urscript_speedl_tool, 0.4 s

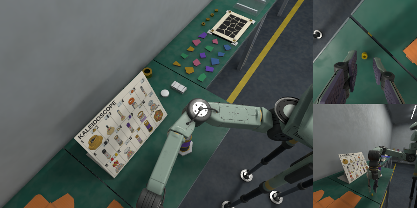R -45 1040 117, 0 100 0, -100 0 -9, 28. Base. Camera 1088, -2 85 52, 100 3 0

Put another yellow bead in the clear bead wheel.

speedl(in_tool([0.000, 0.001, 0.052, 0.00, 0.00, 0.00]), a=5)
rq_move(196)
set_base([0.000, 0.000, 0.000])
